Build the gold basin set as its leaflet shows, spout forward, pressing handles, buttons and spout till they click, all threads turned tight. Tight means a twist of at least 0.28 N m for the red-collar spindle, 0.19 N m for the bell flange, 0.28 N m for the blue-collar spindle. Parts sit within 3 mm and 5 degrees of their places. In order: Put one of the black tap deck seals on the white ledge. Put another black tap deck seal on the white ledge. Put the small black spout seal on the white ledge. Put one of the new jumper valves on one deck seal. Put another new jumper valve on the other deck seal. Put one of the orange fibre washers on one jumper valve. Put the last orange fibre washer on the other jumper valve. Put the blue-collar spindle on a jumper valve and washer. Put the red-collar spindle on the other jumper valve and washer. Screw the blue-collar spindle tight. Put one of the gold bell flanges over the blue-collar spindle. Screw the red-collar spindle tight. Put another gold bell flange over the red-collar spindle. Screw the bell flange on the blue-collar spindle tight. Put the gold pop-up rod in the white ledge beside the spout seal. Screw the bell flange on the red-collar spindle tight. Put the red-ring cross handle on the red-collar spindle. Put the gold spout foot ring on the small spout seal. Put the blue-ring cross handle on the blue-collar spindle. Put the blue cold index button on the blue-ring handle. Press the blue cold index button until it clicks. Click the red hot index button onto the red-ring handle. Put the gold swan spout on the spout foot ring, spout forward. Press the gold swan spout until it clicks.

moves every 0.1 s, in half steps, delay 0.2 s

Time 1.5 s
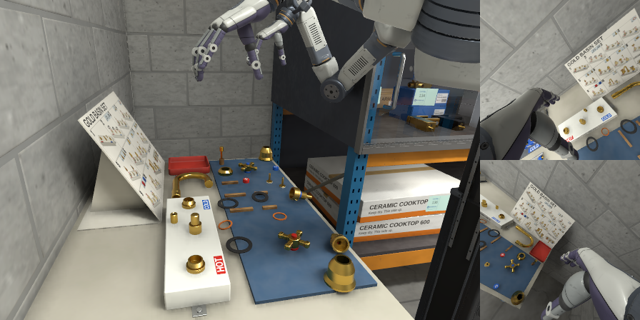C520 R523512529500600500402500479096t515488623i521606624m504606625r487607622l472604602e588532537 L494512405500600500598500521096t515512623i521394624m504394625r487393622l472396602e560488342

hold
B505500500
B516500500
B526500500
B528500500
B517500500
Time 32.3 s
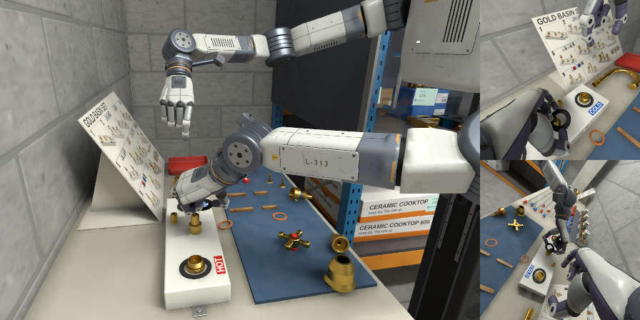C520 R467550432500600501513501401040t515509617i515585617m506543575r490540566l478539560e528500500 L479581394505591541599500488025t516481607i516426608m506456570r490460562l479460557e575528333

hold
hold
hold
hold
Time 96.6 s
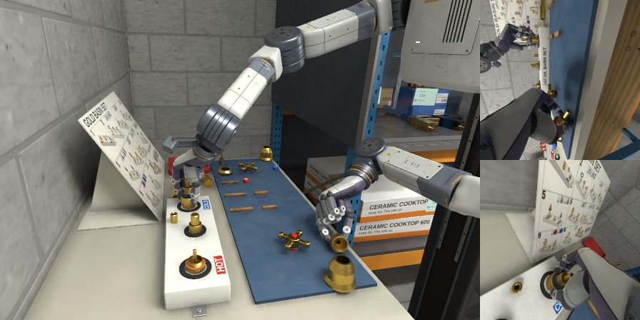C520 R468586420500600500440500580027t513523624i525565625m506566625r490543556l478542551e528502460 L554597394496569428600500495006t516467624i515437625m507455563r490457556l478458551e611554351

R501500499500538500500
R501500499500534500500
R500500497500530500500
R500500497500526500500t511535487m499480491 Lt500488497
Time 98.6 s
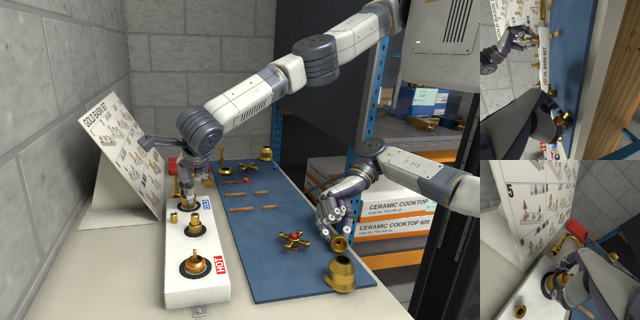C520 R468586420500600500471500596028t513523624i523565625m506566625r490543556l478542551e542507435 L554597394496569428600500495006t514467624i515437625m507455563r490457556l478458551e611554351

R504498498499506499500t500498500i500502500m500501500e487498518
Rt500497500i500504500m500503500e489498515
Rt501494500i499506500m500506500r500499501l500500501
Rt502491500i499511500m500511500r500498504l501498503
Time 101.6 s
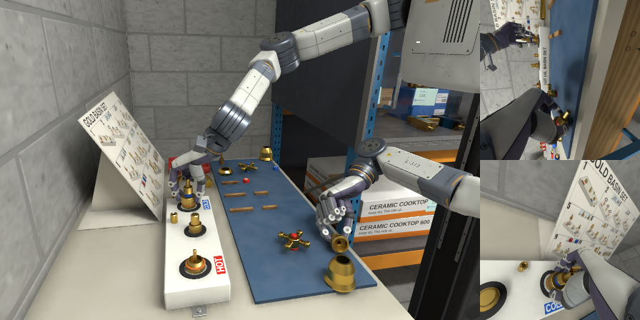C520 R469586419500600500408500539032t514522624i524568626m506569625r490540566l479540559e527504478 L554597394496569428600500495007t515468624i515437625m507455563r490457556l478458551e611554351

Rt502518496i499490498m500495498r500500497l500500498
Rt502516497
Rt502516497m500493497r500500497l501500497
Rt502518495i498490497m499492496r500500497
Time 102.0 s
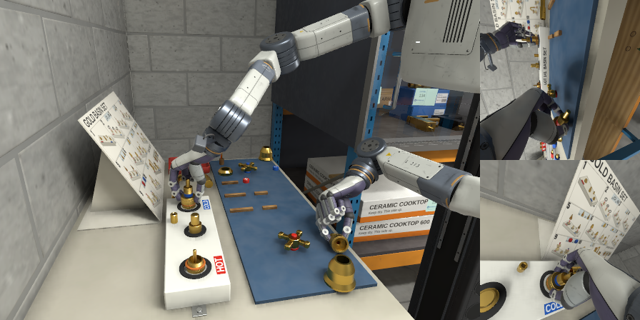C520 R469586419500600500408500539029t515523624i524567625m506568625r490540564l479540558e527504478 L554597394496569428600500495007t515468624i515437625m507455563r490457556l478458551e611554351

R500500500499504499500t502525493i498487496m499489496r500500497l501500498
R500500500500508500500t503526492i498486496r500500497l500500498
R500500500500514500500t503527492i498485496m500488496r500500497l500500498
R500500500500518500500t504530490i498483495m500486495l500500498
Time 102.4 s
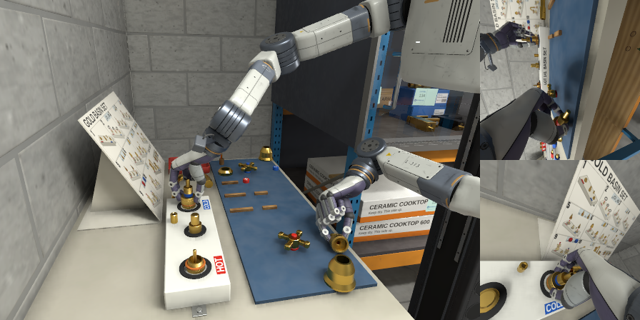C520 R469586419500600499409500540028t514524624i524567625m506567624r490540561l479540555e527504478 L554597394496569428600500495007t515468624i515437625m507455563r490457556l478458551e611554351

R500500500501520499500t505534488i497482494m500484494r500501498l500501498
R501500501501520499500t507537485i497481493m499482492l500501498
R501500501500520500500t508537485r499501498
R501500501500522500500t510537485r499501499l500501499
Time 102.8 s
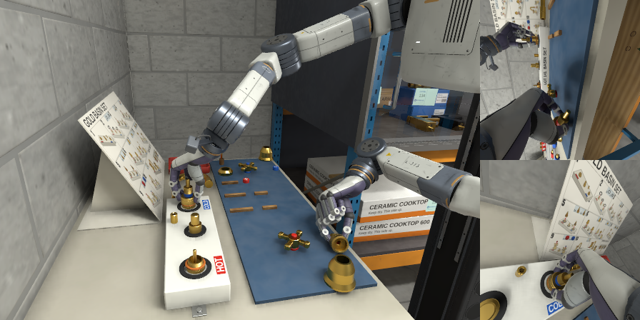C520 R468586419500600500415500552027t511524624i525565625m507567625r491540558l479541552e527506474 L554597394496569428600500495007t515468624i515437625m507455563r490457556l478458551e611554351

R501500501500522500500l500501499
R501500501500522500500
R501500501500522500500t512536486i495481493r500502499
R500500503500522500500
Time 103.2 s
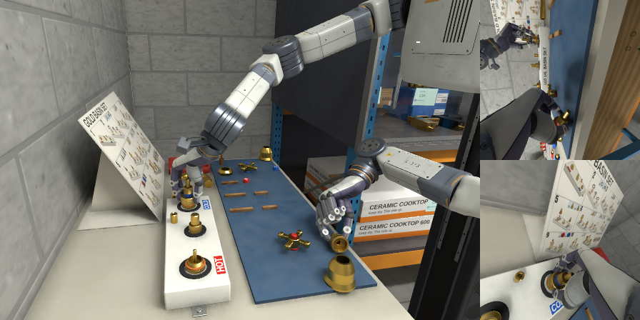C520 R469586419500600500422500562026t509525624i526565625m505567625r490541557l478542551e528506471 L554597394496569428600500495007t515468624i515437625m507455563r490457556l478458551e611554351

R500500503500516500500t515536486i495480493
R500500500499512499500
R500500500500510500500t516537485m500483493
R499500499500508500500
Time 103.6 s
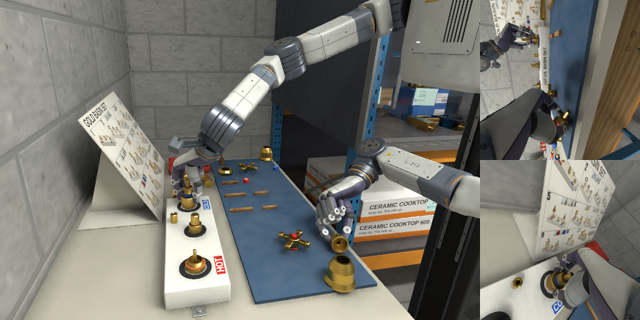C520 R469586419499600500429500571026t508525624i525565625m505566624r490543556l478542551e529507467 L554597394496569428600500495007t515468624i515437625m507455563r490457556l478458551e611554351

R499500499500508500500t517537485i495479492
R499500499499508499500
R499500499500508500500
R500500500501508499500
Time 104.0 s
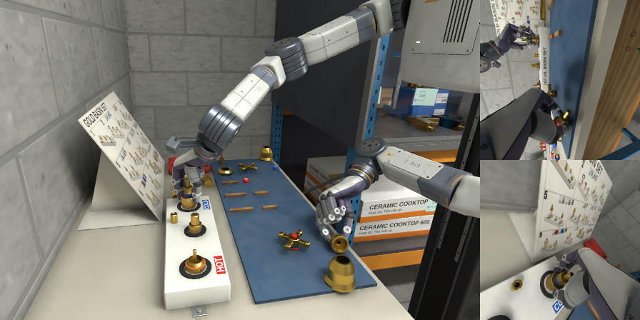C520 R469586419499600500433500574027t509525624i525566625m506567624r490543556l478542551e529508465 L554597394496569428600500495007t515468624i515437625m507455563r490457556l478458551e611554351

R500500500500510500500
R500500500500510500500
R500500500500510500500
R500500500500508500500t514538484
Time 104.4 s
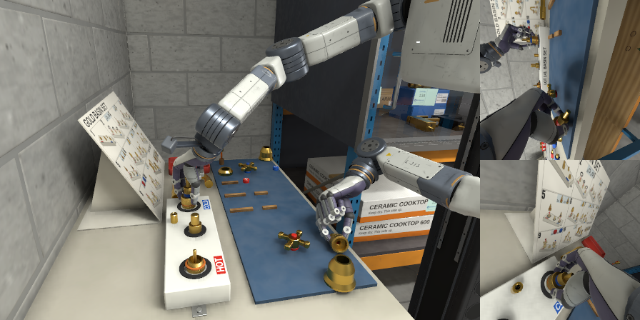C520 R469586419500600500436500577027t513524624i524565625m506567625r490543556l478542551e530508464 L554597394496569428600500495007t515468624i515437625m507455563r490457556l478458551e611554351

R501500501500508500500
R500500500500500500500
hold
hold
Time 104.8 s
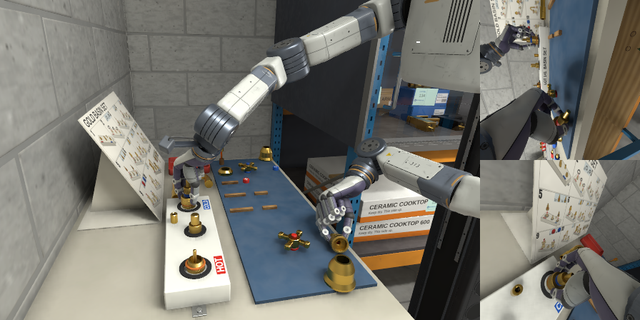C520 R469586419500600500439500579027t513524624i524565625m506567625r490543556l478542551e530508462 L554597394496569428600500495007t515468624i515437625m507455563r490457556l478458551e611554351

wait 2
Rt512533487i497482493m499485494
Rt505514497i498492498m500494498
Rt500499500i500501500m500501500
Rt500497500i500503500m500503500
Rt501496500i500505500m500504500
Rt502488500i500514500m500514500r500500503l500498502
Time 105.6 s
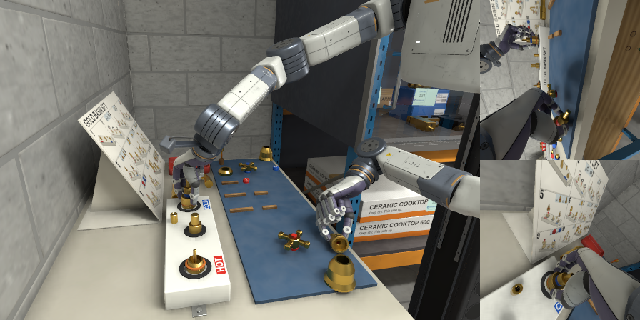C520 R468586419500600500438500578029t513523624i524566626m506568625r490543556l478542551e530508463 L554597394496569428600500495007t515468624i515437625m507455563r490457556l478458551e611554351

Ri499513500m500512500r500499504l501497503
Rt501494500i499508500m500507500r500497505l500499504
Rr500498505l500499503
Rt500502500r500500504l500500502
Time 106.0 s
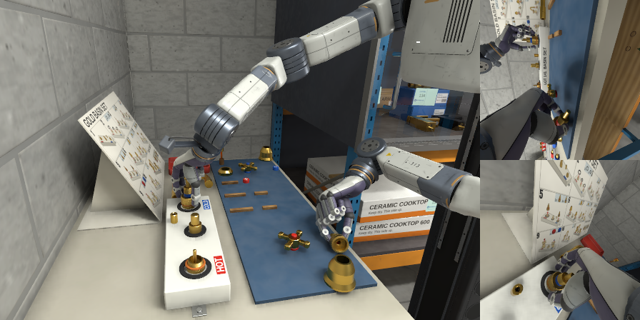C520 R468586419500600500438500579052t515513625i524578626m506580625r490542558l478540553e530508462 L554597394496569428600500495007t515468624i515437625m507455563r490457556l478458551e611554351

Rr500501503l500500502
Rr500500502l501500502
Rr500500502
Rl501500502
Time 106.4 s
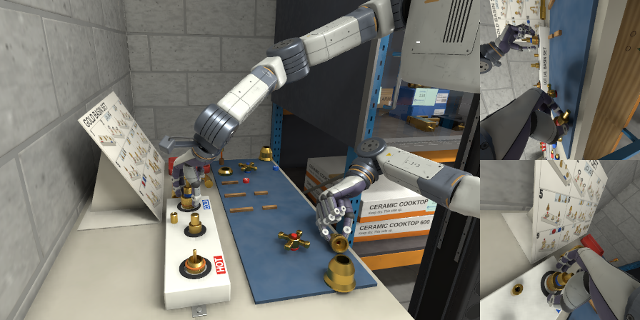C520 R468586419500600500439500579053t515513624i524580626m506581625r490541564l478539556e530508462 L554597394496569428600500495007t515468624i515437625m507455563r490457556l478458551e611554351

Rr500499501l500500502
Rr500499501
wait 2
R510482519 L499476499506500500500e512502495
R522466541500502500500t500494500i500506500m500506500 L493452496514500499500e522502490
R537466576500506500500 L478440488524500500500e517498478
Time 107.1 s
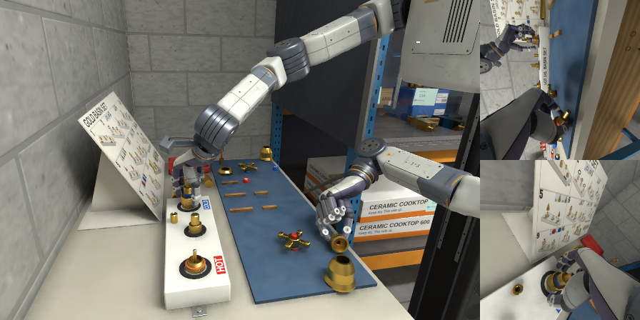C520 R469586419500600500438500579053t515513624i524580626m506581625r490540566l479539559e530508462 L554597394496569428600500495007t515468624i515437625m507455563r490457556l478458551e611554351

R552482598500508500500 L467446483531500498500e504492466
R559492611500512500500 L452452476535500497500t500491498i502509498e492486458
R559496611500516497500 L445460472538500496500t500489497i502510497
R559498611500522497500 L442468469540500498500t500487496i502512496
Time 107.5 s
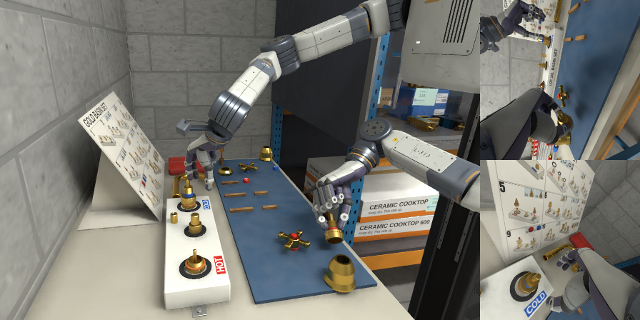C520 R478580437499600500442500582064t515507624i524586626m506586625r490540566l479539559e527506487 L548585392497583444600500495007t516468624i515437625m507455563r490457556l478458551e614553345

R561500611501524499500e526496603 L442472469540500498500t501486495i502514495
R561500611501526499500e529494596 L440474471540500498500t501484495i502515495
R561500611501528499500e536492594 L439476469540500498500t501483495i502516495
R559500611499530499500e542492591 L439480469542500498500
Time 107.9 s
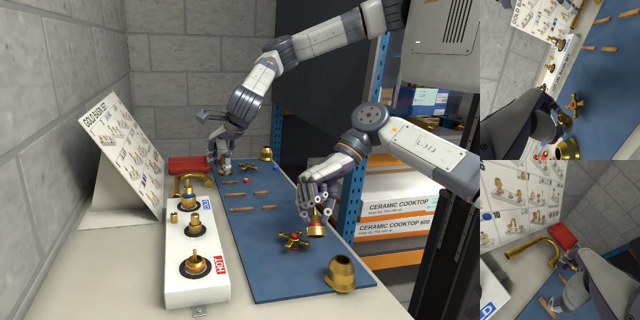C520 R488580456499600500453500589064t515507624i524586626m506586625r490540566l479539559e531505503 L538581387499594465600499495006t515467624i516437625m507455563r490457556l478458551e613551339

R557502610500530500500e545490588 L439484467542500498500
R559502611501530499500e549486587 L439484467542500498500
R560502610501528499500 L439486467542500498500
R560502610501528499500 L437486468544500499500
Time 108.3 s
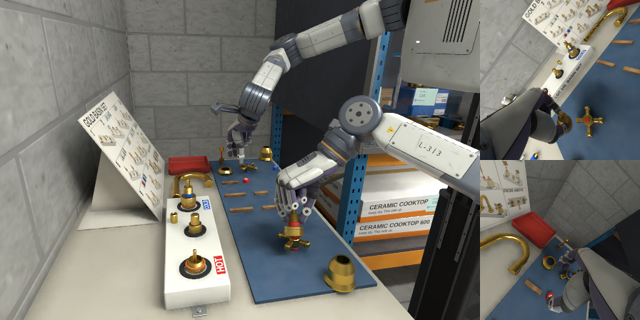C520 R499580478499600500472500596064t515507624i524586626m506586625r490540566l479539559e538504522 L526577382500600492600499495006t515467624i515437625m507455563r490457556l478458551e611547331

R560504610500526500500 L437488468544500499500
R558504609500524500500 L439490469542500498500
R558504609499522499500 L439492467544500496500
R560506610500520497500 L439494467542500498500
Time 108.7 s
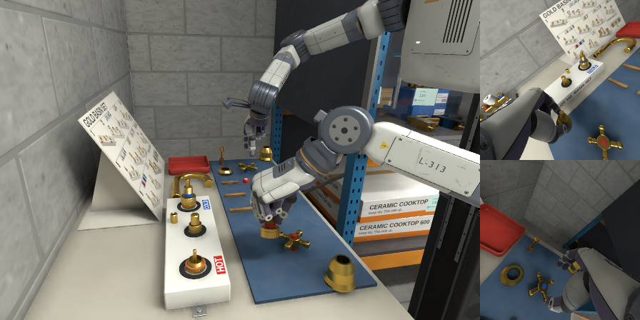C520 R510581500499600500490500600064t515507624i524586626m506586625r490540566l479539559e549500538 L513575376502598522600500494006t515467624i515437625m507455563r490457556l478458551e609543326

R555506606501516499500e564458555 L439494469542498498500
R549508595500512500500e556462542 L437496471542498498500
R541508577500508500500e547464534 L436496470542500498500
R525506544e529484518 L437498468540500498500
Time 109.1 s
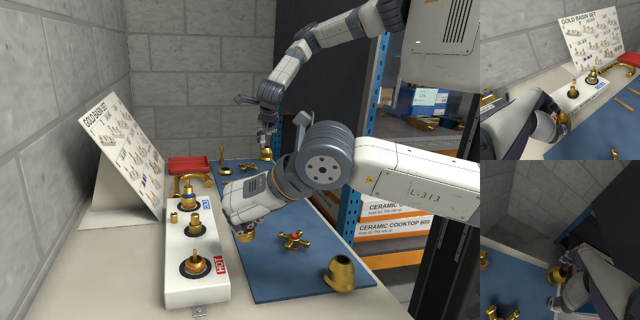C520 R523582524500600500504500600064t515507624i524586626m506586625r490540566l479539559e566491553 L500573370503585552600499495006t515467624i515437625m507455563r490457556l478458551e602540324

Re510494507 L437500468540500498500
R500502500 L440504471538500496500
L445508475537500498500
L455508478537500498500
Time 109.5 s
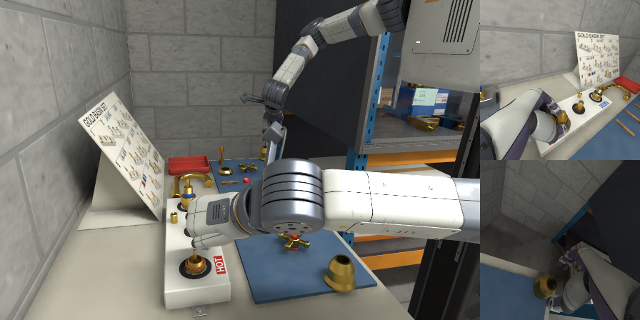C520 R526583530500600500505500600064t515507624i524586626m506586625r490540566l479539559e569489555 L489572365504571571600500494006t515467624i515437625m507455563r490457556l478458551e594538327

L467508483534498498500
L483506492521498497500
hold
L501500499500500500500t503484495i503517494
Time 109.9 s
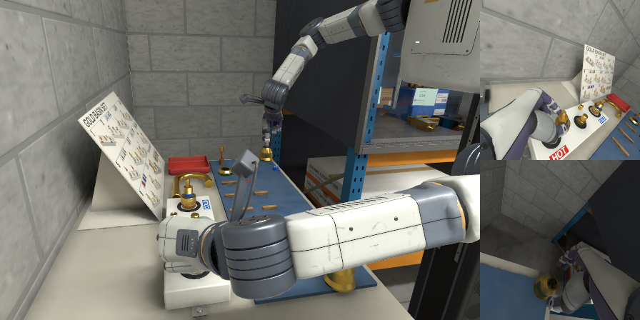C520 R526583530500600500505500600064t515507624i524586626m506586625r490540566l479539559e569489555 L480573362505552586600500494006t514467624i515437625m507455563r490457556l478458551e581534334

L501500499
hold
hold
R500502500 L500498500489500501500t503481493i503519493
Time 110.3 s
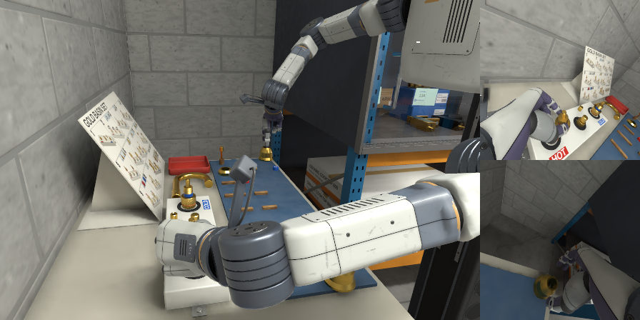C520 R526583529500600500505500600064t515507624i524586626m506586625r490540566l479539559e569489555 L480573362505550586600500494006t515467624i516437625m507455563r490457556l478458551e580533335

R501508499 L501494501479500500500
R501518499 L503492500472500502500
R501528499 L503494503472500502500
R500536500 L501496501472500502500
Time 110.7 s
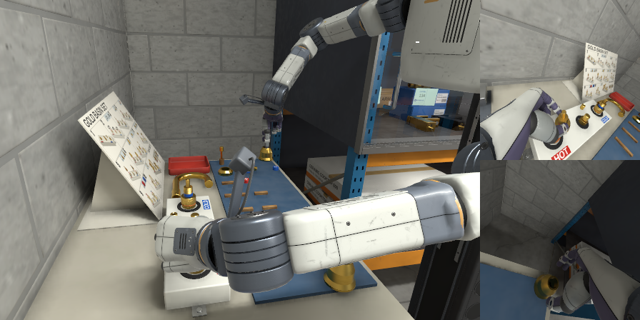C520 R526584529500600500505500600064t515507624i524586626m506586625r490540566l479539559e569489555 L480573362505558581600499494005t515467624i515437625m507455563r490457556l478458551e581534334

R500538500 L500494503473500500500
R500534500 L501494501472500502500
R501524501t500506500i500496500m500495500 L503494503473500500500
R500514500 L503496503483500501500
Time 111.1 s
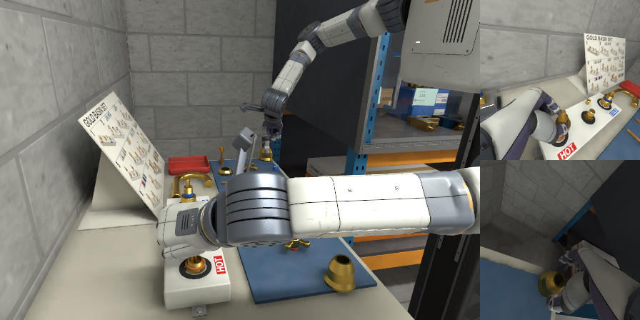C520 R526592529500600500506500600064t515507624i524586626m506586625r490540566l479539559e567493553 L481573361505574567600499495005t515466624i515437625m507455563r490457556l478458551e584534330

R500508500i500496500m500495500 L500496500
R500506500t500504500i500495500m500495500
Rt500504500m500495500
Ri500495500m501495500
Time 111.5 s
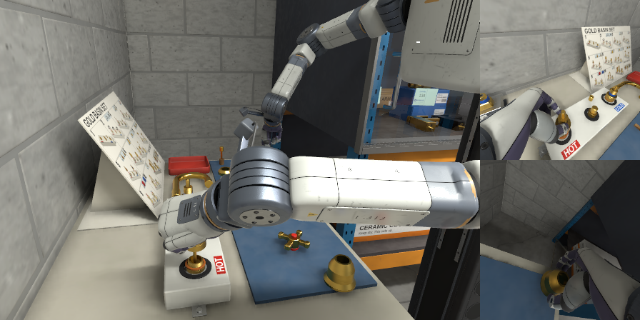C520 R526594529500600500505500600053t515513625i524581626m506580625r490540566l479539559e566495552 L481573361504579561600498495005t515466624i515437625m507455563r490457556l478458551e585533329

Rt500504500i500495500m501495500
Rt500504500i500494500m500495500
Rt500499500i500494500m500498500
Ri500497500m500501500
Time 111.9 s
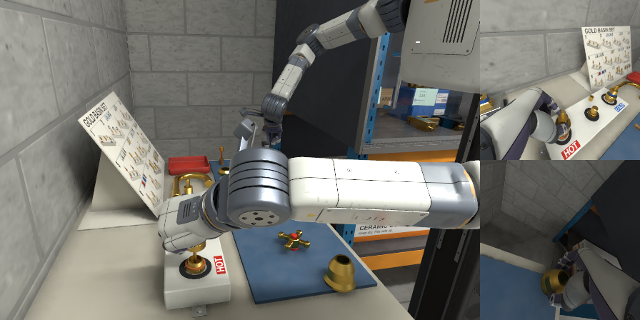C520 R526594529500600500505500600045t515516625i524576626m507575625r490540566l479539559e566495552 L481573361504579561600498495005t515466624i515437625m507455563r490457556l478458551e585533329

Rt500509499i500497499m500497499r500500499
Rt501519497i499494498m500493498r500500497l501500497
Rt502525495i499491498m499489497
Rt502522495i499490498r500500497
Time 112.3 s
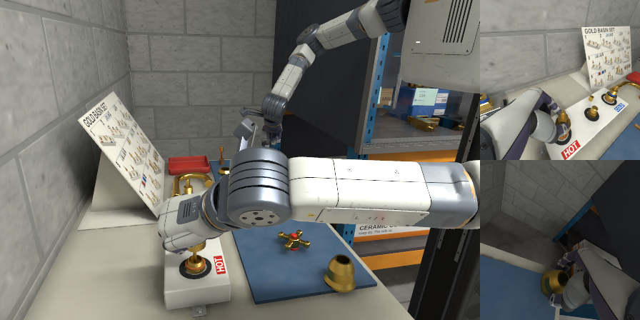C520 R526594529500600500505500600042t515517624i524573625m506574625r490540565l479539559e566495552 L481573362504579561600498495005t515466624i515437625m507455563r490457556l478458551e585533329

Rt502522495i499488498m500488497r500500497l501500498
Rr500500497l500500498
Rr500500497l500500498
Rr500500497l500500498
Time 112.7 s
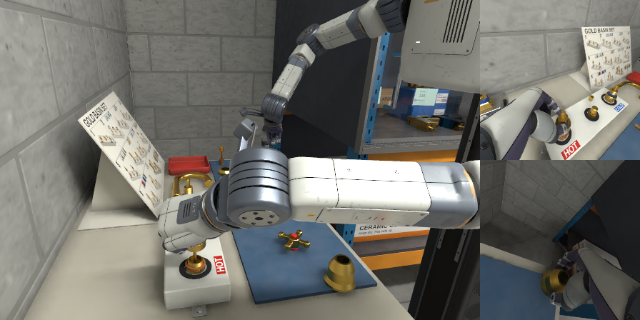C520 R526594529500600500505500600041t515518624i524573625m506574625r490540562l479539556e566495552 L481573362504579561600498495005t515466624i515437625m507455563r490457556l478458551e585533329

R501498501
Rr500501498l500501498
hold
hold
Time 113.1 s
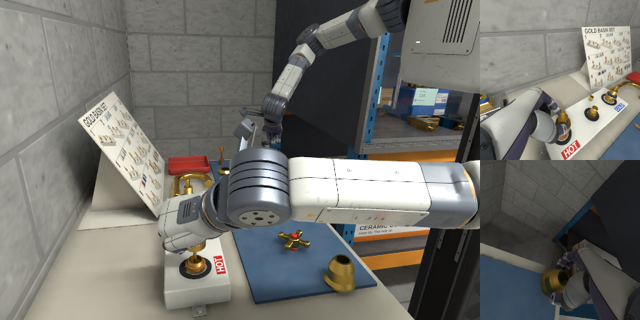C520 R526594529500600500505500600041t515518624i524573626m507574625r490540558l479540553e566495552 L481573362504579561600498495005t515466624i515437625m507455563r490457556l478458551e585533329

Rr499501498l500501499 L501502499495500506500
L501506501492500512500
L503520503
Rr500502499l500501499 L501530501
L501532499
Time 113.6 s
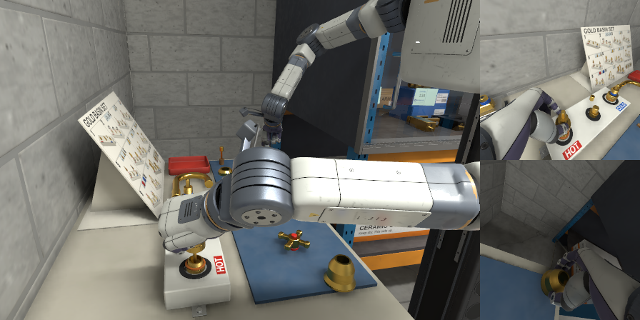C520 R526594529500600500505500600041t515518624i524573626m507574625r490541557l478541552e566495552 L481574362501581558600503495005t515466624i515437625m507455563r490457556l478458551e587535329

L499524499
L500518500
L500512500t502486495i503515495
L500506500499500501500t500495499i501505499
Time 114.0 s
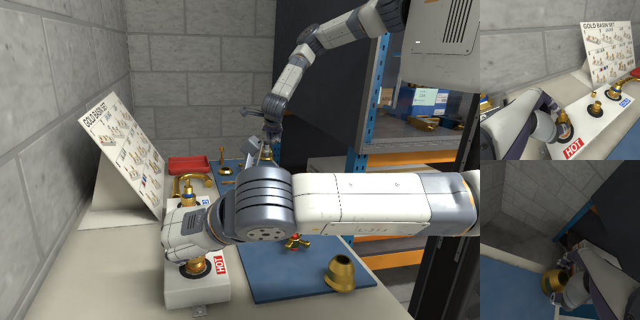C520 R526594529500600500505500600041t515518624i524573626m507574625r490543556l478542551e566495552 L481579362500581558600503495005t516467624i515437625m507455563r490457556l478458551e586535330

Lt500501500i500499500
Lt499503500i499497500
Lt499504500i499495500
Lt499513499i499487500m500501505r500502503l501502502
